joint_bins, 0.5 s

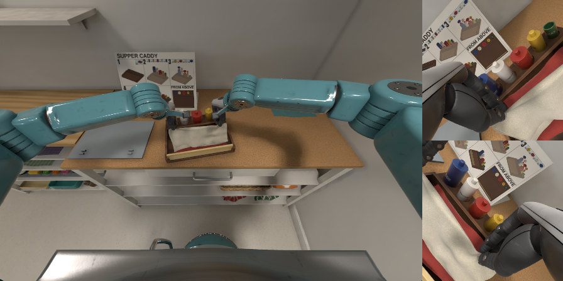R joints 93 24 -96 94 55 -59 58, 559 -30 952, 0 0 -100, 92 40 0, 0, tips 15 33 124, 21 45 124, 7 44 124. L joints 82 39 -83 111 42 -84 80, 532 151 955, 0 0 -100, -99 -13 0, 0, tips 15 -39 124, 22 -46 124, 3 -44 124. Torso joints 311. Base. Head 0 52. Camera 142 0 1359, 62 0 -79, 0 -100 0

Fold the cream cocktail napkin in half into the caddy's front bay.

127 126 128 124 128 130 126 0 128 128 128 128 128 128 128 128 128 127 127 128 124 127 130 127 0 128 128 128 128 128 128 128 128 128 128 128 128 128 128 128
